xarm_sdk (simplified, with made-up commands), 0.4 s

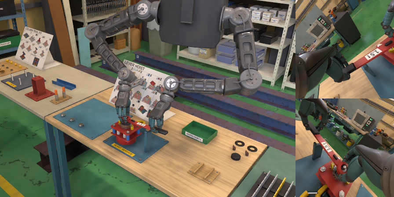R 384 -212 138, 5 12 -99, 99 10 6, 40, tips 15 18 124, 23 73 126, 6 73 125, -10 43 56. L 451 -16 161, 4 10 -99, -95 32 0, 22, tips 15 -25 124, 24 -62 126, 7 -61 125, -10 -43 56. Base. Camera 1581 371 947, -83 -32 -46, -37 93 2
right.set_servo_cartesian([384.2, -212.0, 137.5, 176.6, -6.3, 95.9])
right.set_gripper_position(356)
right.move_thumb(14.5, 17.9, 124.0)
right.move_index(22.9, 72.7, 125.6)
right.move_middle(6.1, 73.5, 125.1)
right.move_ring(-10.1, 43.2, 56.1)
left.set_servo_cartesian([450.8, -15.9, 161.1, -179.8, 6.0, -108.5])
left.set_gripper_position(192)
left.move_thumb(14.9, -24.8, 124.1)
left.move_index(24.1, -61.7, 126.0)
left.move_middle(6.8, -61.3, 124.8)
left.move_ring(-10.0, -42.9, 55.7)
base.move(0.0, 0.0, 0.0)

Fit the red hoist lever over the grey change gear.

right.set_servo_cartesian([384.3, -212.7, 133.9, 176.2, -6.9, 95.9])
right.set_gripper_position(221)
right.move_thumb(16.6, 38.9, 120.0)
right.move_index(22.4, 62.1, 123.4)
right.move_middle(6.1, 64.6, 122.5)
right.move_ring(-10.1, 43.3, 56.1)
left.set_servo_cartesian([450.7, -16.3, 161.9, -179.8, 6.0, -108.5])
left.set_gripper_position(61)
left.move_thumb(16.9, -45.8, 117.1)
left.move_index(22.7, -53.4, 123.5)
left.move_middle(4.8, -49.3, 118.8)
left.move_ring(-9.9, -43.0, 55.6)
